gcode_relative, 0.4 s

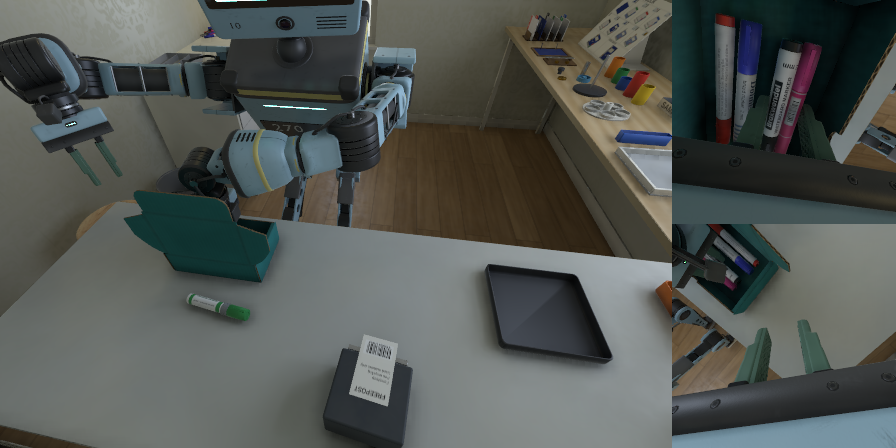R 523 -305 987, 17 25 -95, 82 -58 -1, 30. L 491 -103 792, -1 1 -100, -100 -2 1, 33. Base. Camera 945 262 1359, -69 -14 -71, -18 98 -2

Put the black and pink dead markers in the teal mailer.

T2 G91 G1 X-0.1 Y-0.1 Z-10.6 A0.0 B0.0 C0.0 S0.0
